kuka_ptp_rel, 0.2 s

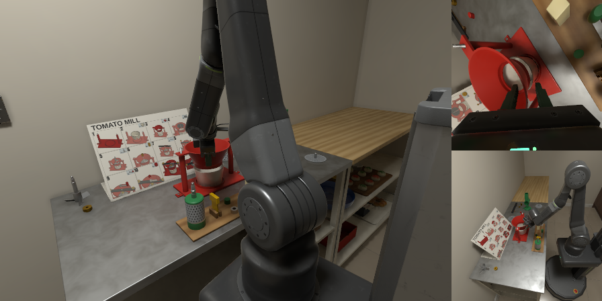R joints 14 26 118 -50 16 162, 473 -196 144, 36 -30 -88, -67 58 -47, 36. Torso joints 483. Base. Camera -125 323 475, 65 -67 -36, -73 -69 -4

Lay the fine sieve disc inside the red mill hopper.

GRIP(36.8)
